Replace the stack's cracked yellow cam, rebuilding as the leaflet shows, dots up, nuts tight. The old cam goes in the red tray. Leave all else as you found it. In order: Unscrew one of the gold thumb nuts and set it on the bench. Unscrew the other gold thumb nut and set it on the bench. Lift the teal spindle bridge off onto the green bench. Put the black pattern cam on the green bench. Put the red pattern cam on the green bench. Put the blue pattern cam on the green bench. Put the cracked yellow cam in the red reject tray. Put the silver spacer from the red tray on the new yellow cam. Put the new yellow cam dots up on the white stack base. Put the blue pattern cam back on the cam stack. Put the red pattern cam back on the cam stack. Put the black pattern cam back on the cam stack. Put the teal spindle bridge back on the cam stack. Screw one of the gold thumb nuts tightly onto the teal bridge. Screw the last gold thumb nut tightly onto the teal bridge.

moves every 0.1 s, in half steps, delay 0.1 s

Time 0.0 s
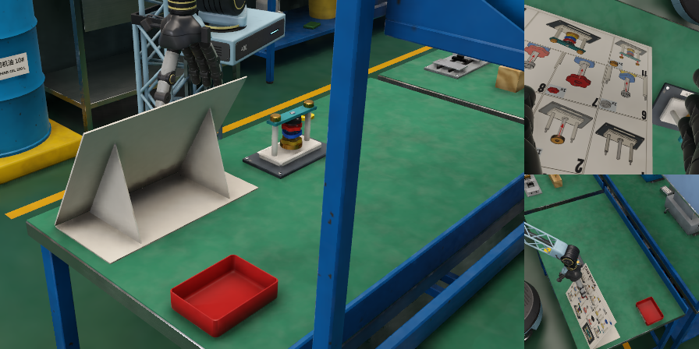C528 R463637612500600500547500588152t500408676i530590678m500590678r470590678e448524718

hold
Ri500503499r500503499
Ri500513494r500513494
Ri500520490r500520490
Ri500528483r500528483
Ri500522485r500522485
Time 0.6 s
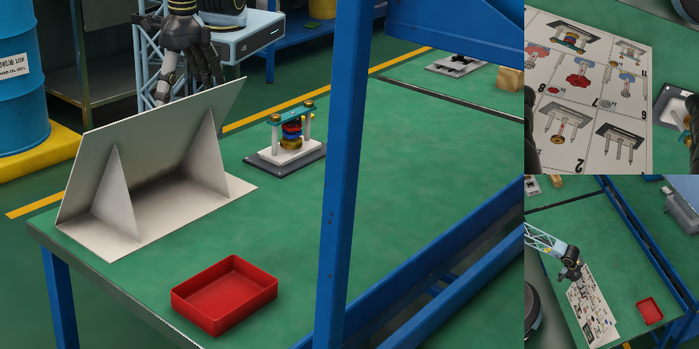C528 R463637612500600500547500588152t500408676i530606671m500590678r470606671e448524718

Ri500512491r500512491
Ri500506495r500506495
Ri500503497r500503497
hold
R512498507500512500500t500504500i500502498m500497500r500502498
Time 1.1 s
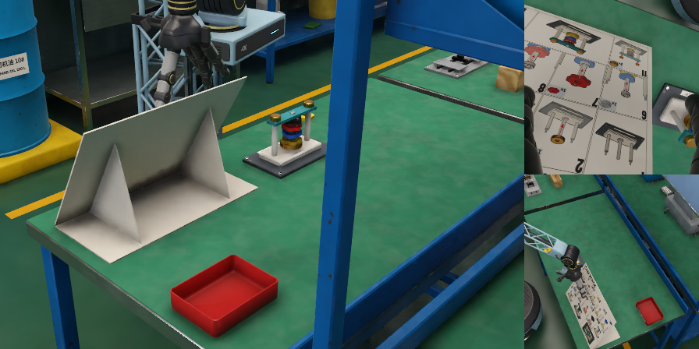C528 R463637612500600500547500588152t500407676i530622659m500590678r470622659e448524718

R531498517500528500500t500507500m500493500
R547496524500540500500t500510500m500490500
R551496528500546500500t500510499m500490499
R547496526500548500500t500510499m500490499
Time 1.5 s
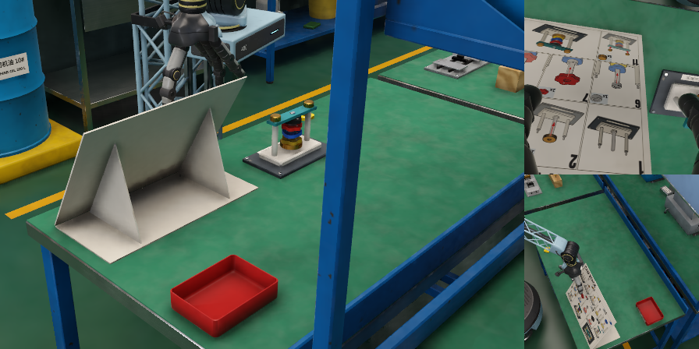C528 R470636615500600500564500577142t500416676i530622660m500581679r470622660e452522720

R547496528500548500500t500508500m500490500
R547498528500548500500t500507500m500490500
R547498528502548498500t500506500m500489500
R545498526502548498500t500507500m500489500
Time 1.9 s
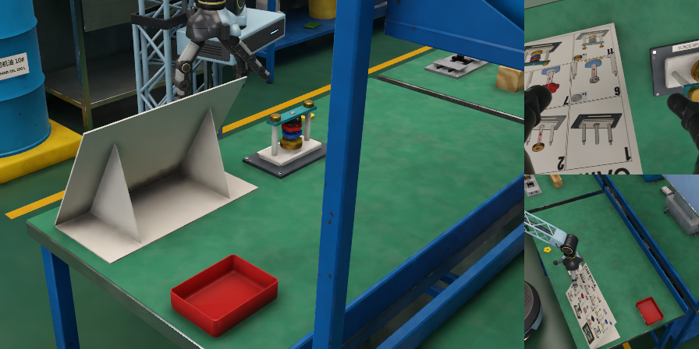C528 R479636621500600500587500550120t500426676i530622660m500568678r470622660e460518724

R545498526500548500500t500507500m500488500
R547498528500548500500t500508500m500488500
R547498528500548500500t500508500m500488500
R545500526500548498500t500509499m500489497
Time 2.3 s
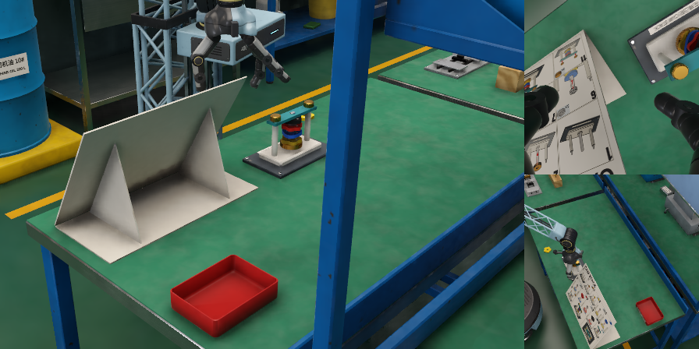C528 R489635627501600500599499517098t500433676i530622660m500554678r470622660e466515727

R547502526500548498500t500509500m500489492
R545500528500548500500t500509500m500489488
R547500526500548500500t500510500m500489485
R547502528500548498500t500509500m500490490
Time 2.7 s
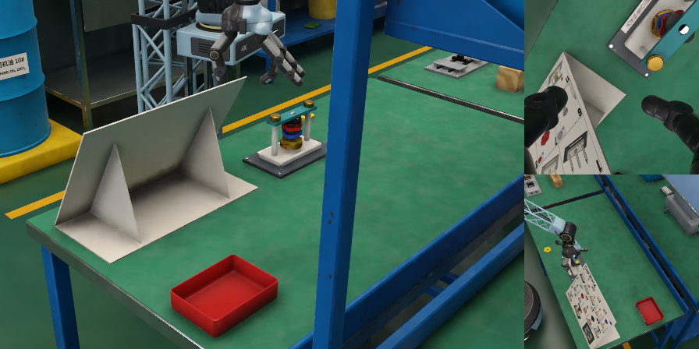C528 R498635632501600499598499482073t500443676i530622660m500539668r470622660e472513731

R547502526500548498500t500510496m500490494
R547502528500548498500t500510491m500492499
R549502528500548500500t500511486m500497499
R549504526500548500500t500510485m500497500
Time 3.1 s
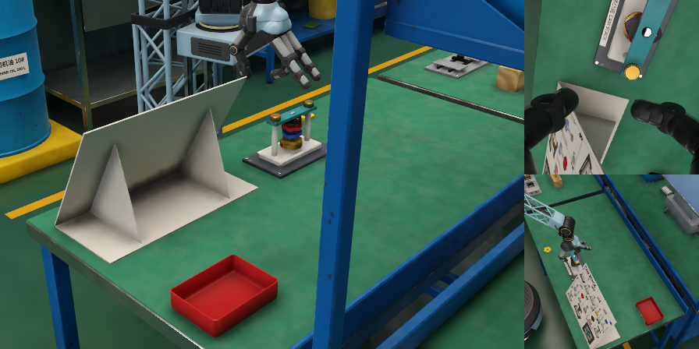C528 R508636638501600499586498449049t500456671i530622660m500528660r470622660e477511735

R549506526500548500500t500510490
R547508526500548498500t500509495
R547508526500548498500t500507499e516496509
R547508526500548498500t500495504m500499500e516498509
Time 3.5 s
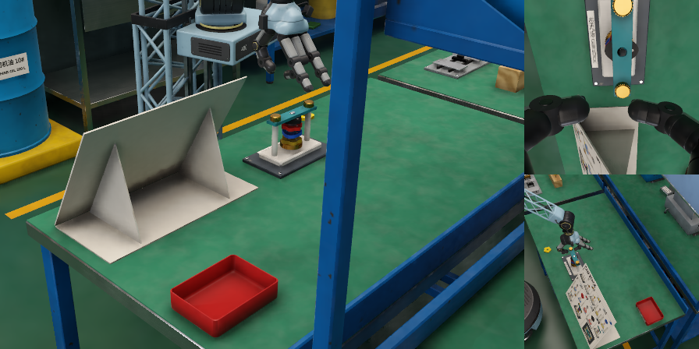C528 R518638643501600498564498423035t500468657i530622660m500526660r470622660e483510738

R547510526500548500500t500503500i500501499m500488495r500501499e520498509
R547514526500548500500i500504496m500501500r500504496
R545516524500548500500m500502501
R541520524500548498500t500503499
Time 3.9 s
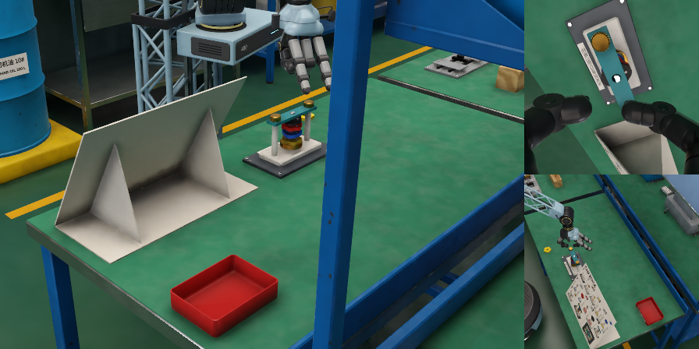C528 R527640648500600498533498406028t500470658i530622660m500521658r470622660e487510740

R539522524500548498500
R535528523500546500500m500501500
R529534517500542500500
R518530511498530500500
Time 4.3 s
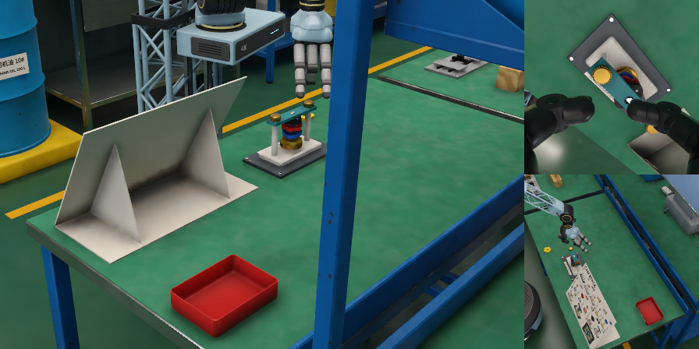C528 R535645653500600498500498400030t500472658i530622660m500525660r470622660e492510740

R508514506498514500500
hold
hold
hold
hold
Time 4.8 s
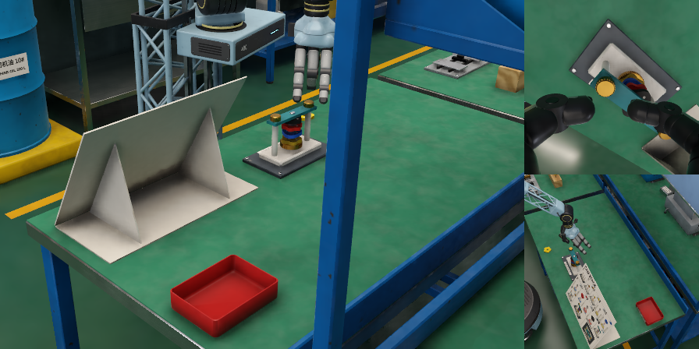C528 R537648654500600497490497401030t500472658i530622660m500525660r470622660e495511739

hold
R496520502
R494540506502500498500
R492550506
R492546504
